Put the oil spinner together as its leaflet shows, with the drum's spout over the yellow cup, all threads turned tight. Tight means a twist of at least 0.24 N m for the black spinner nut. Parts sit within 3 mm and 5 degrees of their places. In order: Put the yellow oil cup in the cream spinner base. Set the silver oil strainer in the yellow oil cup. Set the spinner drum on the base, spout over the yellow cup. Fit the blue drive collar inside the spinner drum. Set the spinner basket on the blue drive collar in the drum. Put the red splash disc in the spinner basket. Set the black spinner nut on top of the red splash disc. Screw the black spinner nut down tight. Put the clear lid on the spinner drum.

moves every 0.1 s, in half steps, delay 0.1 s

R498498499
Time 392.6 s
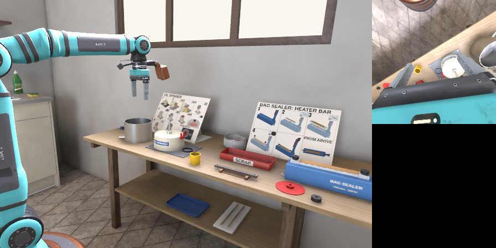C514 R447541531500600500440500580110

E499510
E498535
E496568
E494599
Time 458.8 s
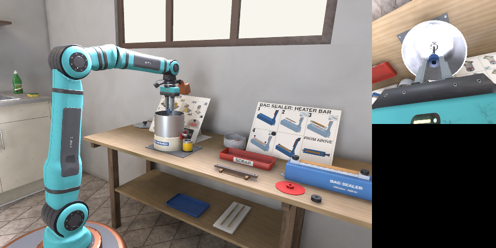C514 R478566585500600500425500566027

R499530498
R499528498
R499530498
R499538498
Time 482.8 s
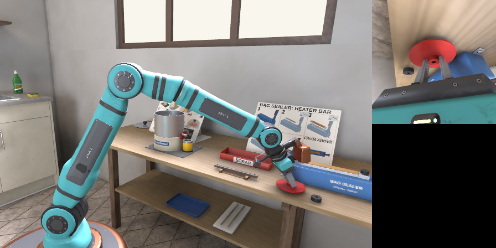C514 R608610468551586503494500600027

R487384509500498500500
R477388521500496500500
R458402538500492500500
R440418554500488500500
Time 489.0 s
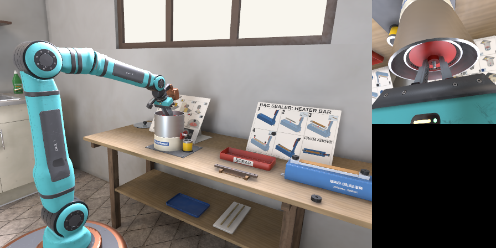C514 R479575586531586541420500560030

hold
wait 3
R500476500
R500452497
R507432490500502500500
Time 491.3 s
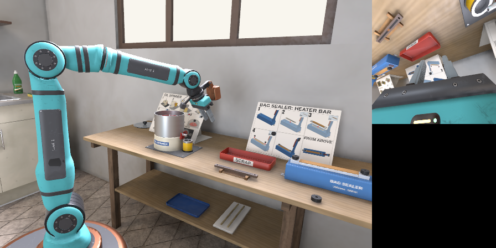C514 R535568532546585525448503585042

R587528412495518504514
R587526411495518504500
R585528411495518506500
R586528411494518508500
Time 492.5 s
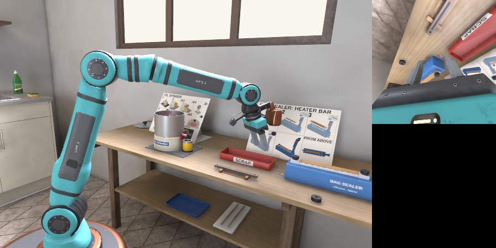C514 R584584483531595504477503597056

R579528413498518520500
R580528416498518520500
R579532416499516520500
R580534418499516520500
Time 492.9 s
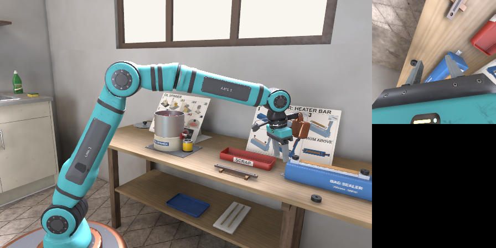C514 R599590467518598501488502599056

R577538418500516518500
R575544422500516518500
R568550428501516518500
R554554444500512514500
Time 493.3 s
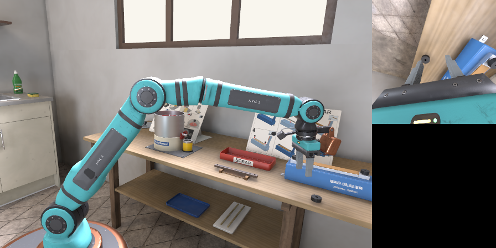C514 R614598451505600500498500600056

R534550464500508508500
R514530484
hold
R498498500500500500500
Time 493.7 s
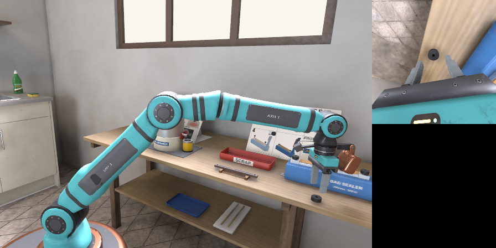C514 R621607445500600500503500600056

hold
hold
hold
hold
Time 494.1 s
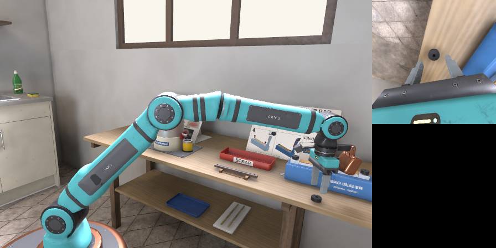C514 R621607445500600500503500600056

hold
R496494502
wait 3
R498516500
R496532500
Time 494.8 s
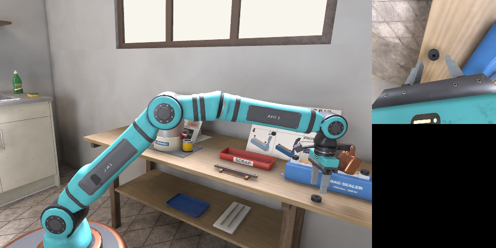C514 R621606445500600500503500600056

R498544500
R498538500
R498534500
R498530500
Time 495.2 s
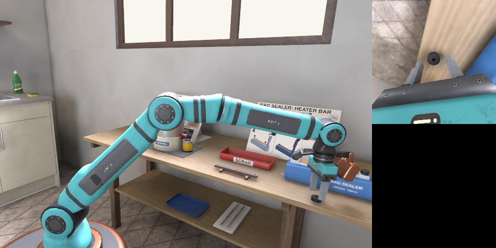C514 R621615445500600500503500600056

R498518500
hold
hold
R496496500500500500460
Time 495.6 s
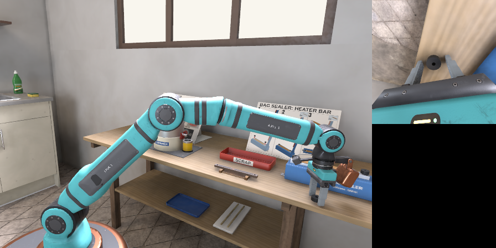C514 R621618445500600500503500600056

R496496500500500500460
R498496500500500500460
R498496500500500498490
R498496500500500498490
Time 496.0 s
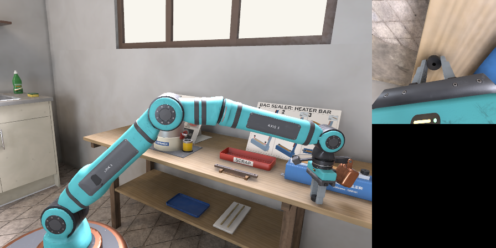C514 R621618445500600500503500600033

R498496500500500500490
hold
hold
hold
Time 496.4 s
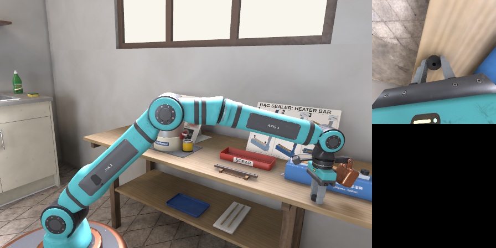C514 R621618445500600500503500600033

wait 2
R496468502
R492440506500498500500
R479408519500492498500
R465398531500486500500
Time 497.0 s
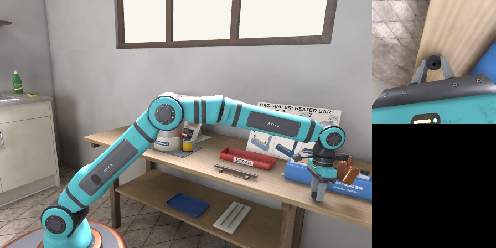C514 R620612446500600500502500600033

R449400549500478500500
R437414559500472500500
R426428570500466500500
R420438576500464500500
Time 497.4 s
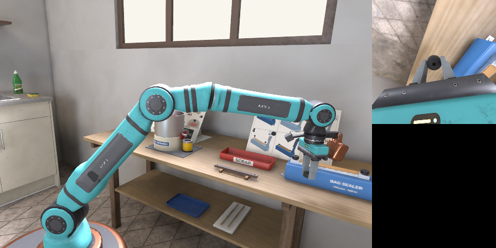C514 R611595455500600500487500599033

R416448580500464500500
R416456582500464500500
R414462582500462500500
R413468584502462501500
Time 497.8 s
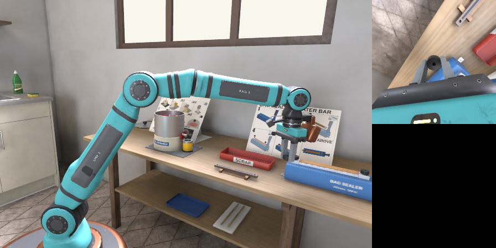C514 R593585472500600499461501592033

R411472586502460501500
R410474585502460501500
R411476584500460500500
R411476584500462500500
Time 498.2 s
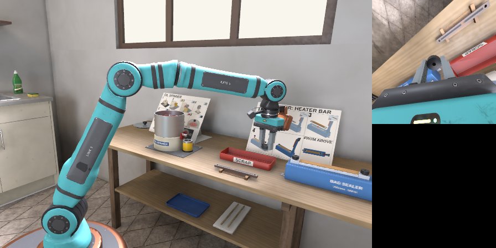C514 R579581486500600500441500580033

R412476586502462501500
R411476584501462501500
R412476584501460501500
R410476586500460500500
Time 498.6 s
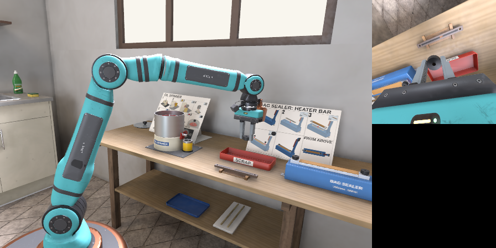C514 R561577504500600500420500560033

R412476586500460500500
R411476587501462502500
R412476584501462502500
R412476585501462502500
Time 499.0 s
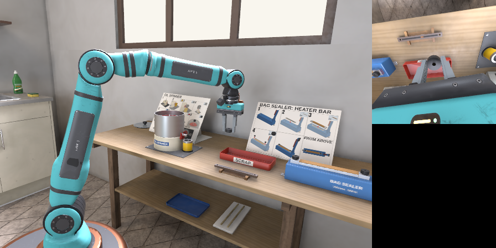C514 R544573520500600499407500538033

R412476586500460500500
R411478587502460499500
R411476585502460501500
R412476584502462502500
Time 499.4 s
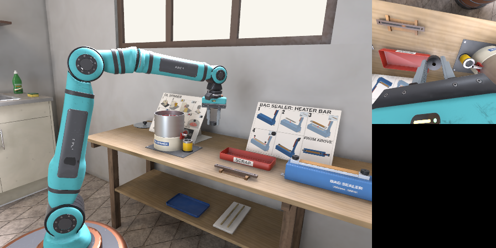C514 R530570534501600500401501515033

R414476585500462502500
R413476585500460500500
R412478586500460500500
R412478586502460500500
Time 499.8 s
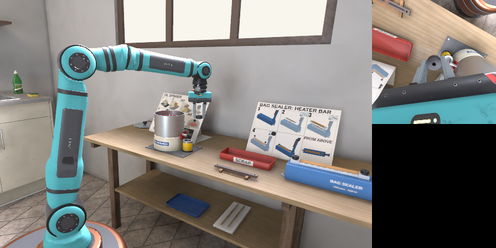C514 R514566550501600499401501489033

R411480585502462502500
R413482586502460502500
R412486586501460502500
R411490586502460501500
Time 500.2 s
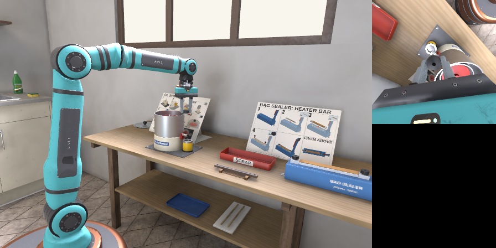C514 R497562566500600500407500464033

R412498584500462500500
R417508579500464500500
R438522563501472503500
R459530540502482501500
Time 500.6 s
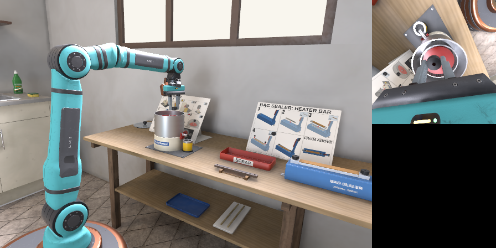C514 R481563582501600499418500442033

R481524519502492501500
hold
hold
hold
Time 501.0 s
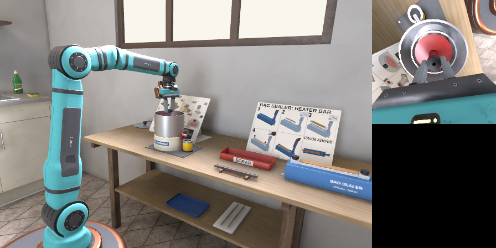C514 R478567586500600500422500438033

hold
hold
R500498497
R501498496
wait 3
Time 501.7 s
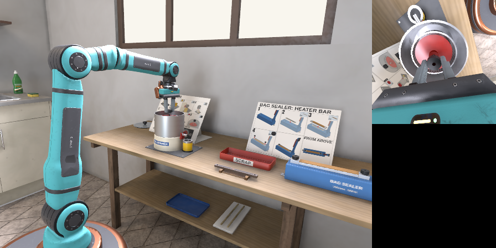C514 R478567585500600500422500438033

hold
R500504497
R500508497500498500500
R500510497
R500510497
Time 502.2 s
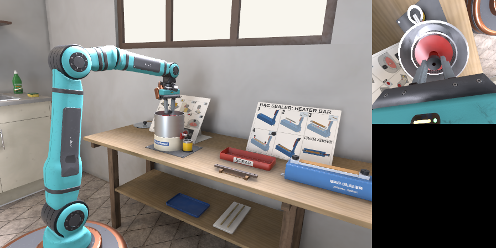C514 R478569585500600500422500437033

R498512499
R498512499
R498510499
R500510497
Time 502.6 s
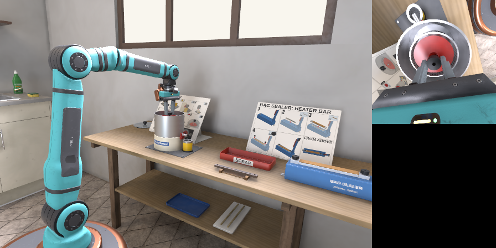C514 R478571585500600500422500437033

R500510497
hold
R498498499
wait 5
R498498499500544500500
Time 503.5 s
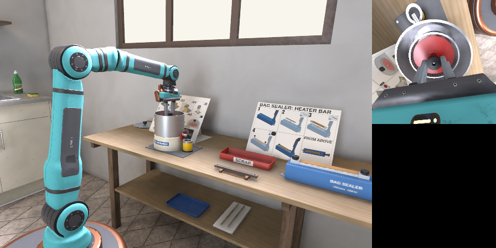C514 R478572585500600500422500437033

R498498499500586500500
R498498499500614500500
R499498497500618500500
R499498498500618500500
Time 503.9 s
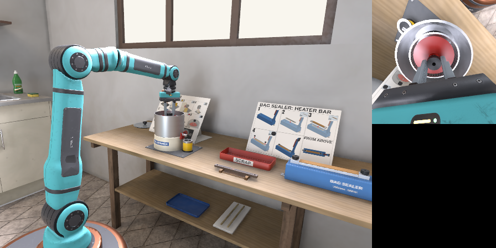C514 R478572585500600500400500496033

R498498498500618500500
R498498498500618500500
R499498498500618500500
R499498498500618500500
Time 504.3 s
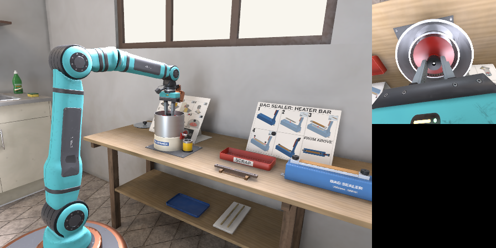C514 R478572585500600500426500567033

R499498499500616500500
R498498499500616500500
R498498499500618500500
R499498498500618500500
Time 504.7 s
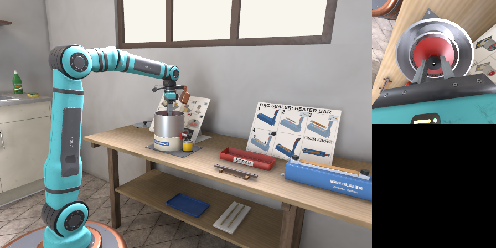C514 R478572585500600500493500600033

R498498498500618500500
R498498498500618500500
R499498498500618500500
R499498498500618500500
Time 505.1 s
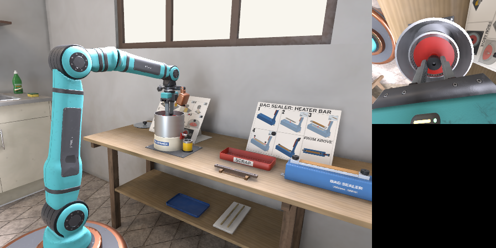C514 R478572585500600500565500576033

R499498498500618500500
R498498499500618500500
R498498499500618500500
R498498499500618500500
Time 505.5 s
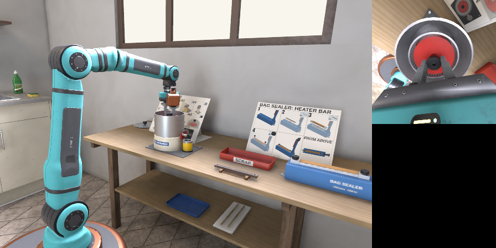C514 R478572585500600500600500509033

R498498498500610500500
R498498498500574500500
R499498498500534500510
R499498498500508500509
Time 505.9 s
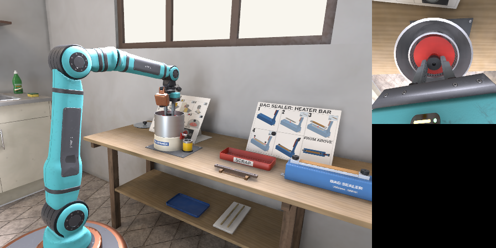C514 R478572585500600500591500458036

hold
hold
R499498498500492500500
R499498498500454500500
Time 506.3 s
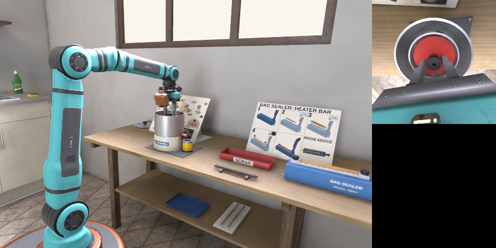C514 R478572585500600500591500459042

R499498498500410500500
R499496498500382500500
R500496498500374500500
R498498498500372500500
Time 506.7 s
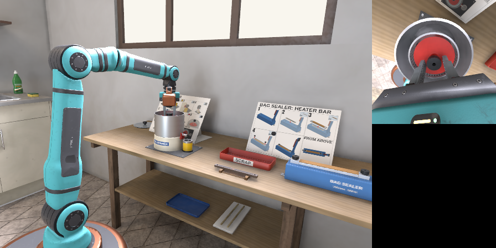C514 R478572585500600500597500524042

R499498498500372500500
R499498497500374500500
R500496497501374498500
R499498498502374499500
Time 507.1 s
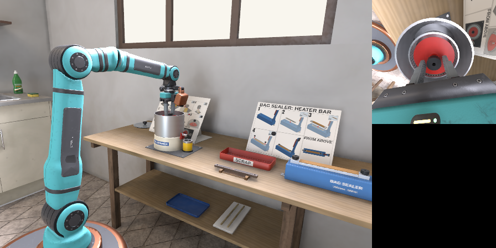C514 R478572585500600500538500593042

R499496498500372500500
R499498498500372500500
R500498498500374500500
R498498498502374500500
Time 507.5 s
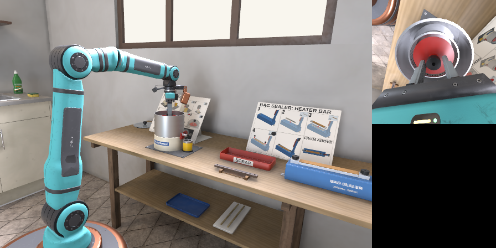C514 R478572585500600499466500594042

R499496497502374501500
R499498497500372500500
R500498497500372500500
R499498498500374500500
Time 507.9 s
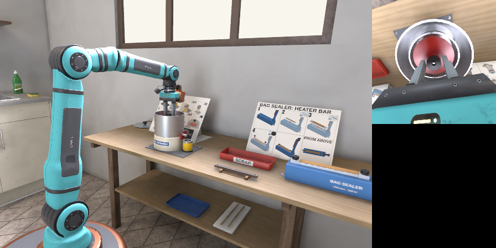C514 R478572585500600499408500538042

R499496498500374500500
R500496498500374500500
R500498498500372500500
R499498498500372502500
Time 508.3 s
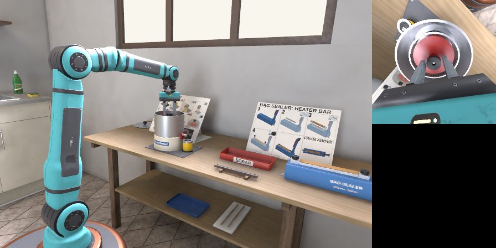C514 R478572585501600500410500457042

R499498497499374502500
R500498497502374501500
R499498498501374502500
R499498498500372500500
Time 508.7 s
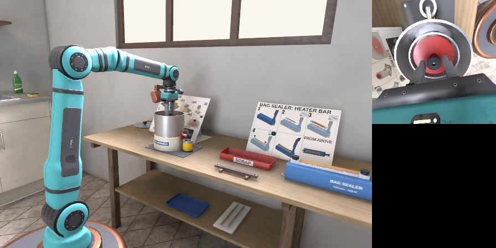C514 R478572585500600500471500404042

R499498498500374500500
R500498498500374500500
R500496498500382500500
R499496497500418500500
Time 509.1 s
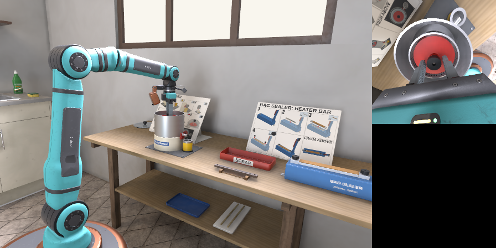C514 R478572585500600500550500413042

hold
R498498499
hold
R498498499500500500460
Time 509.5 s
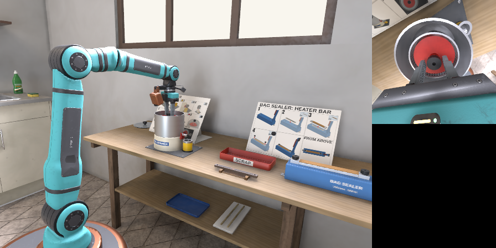C514 R478572585500600500564500423042

R500498497500500500460
R500498497500500500460
R498498499500500500490
R498498499500500500490
R498498499500500500490
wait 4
R498498499500546500500
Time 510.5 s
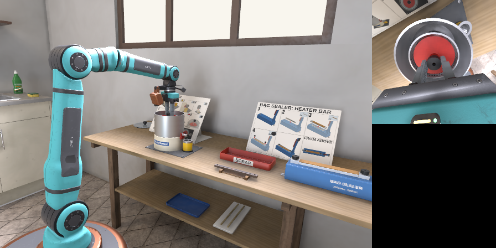C514 R478572585500600500564500423033

R498498499500594500500
R498498499500624500500
R498498499500626500500
R498498498500626500500
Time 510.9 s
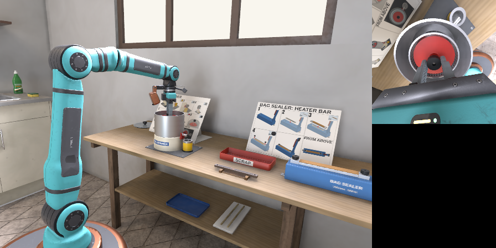C514 R478572585500600500511500401033

R498498498500626500500
R500498498500628500500
R499498498500628500500
R499498498500626500500
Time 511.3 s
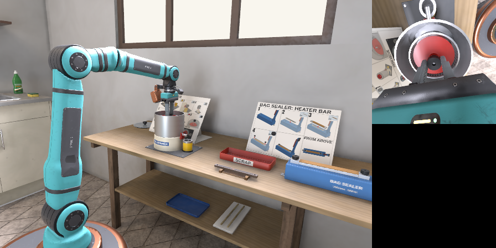C514 R478572585500600500434500425033

R499498499500626500500
R498498499500628500500
R499498497500628500500
R498498498500626500500
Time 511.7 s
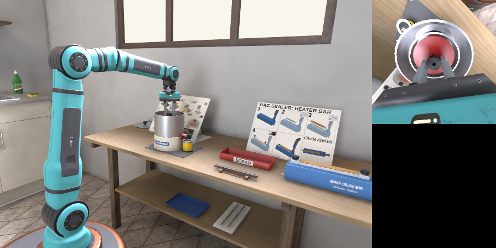C514 R478572585500600500400500499033

R498498498500626500500
R499498498500628500500
R499498498500628500500
R499498498500628500500
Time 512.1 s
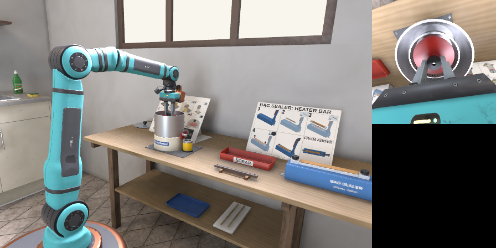C514 R478572585500600500432500573033

R498498499500626500500
R498498499500626500500
R498498498500626500500
R498498498500628500500
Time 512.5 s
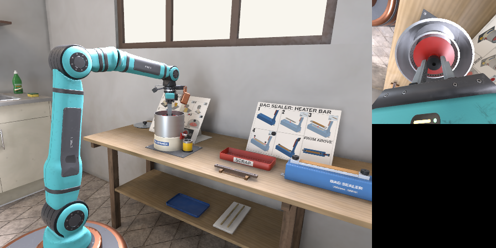C514 R478572585500600500509500600033

R498498498500628500500
R499498498500628500500
R499498498500626500500
R499498499500626500500
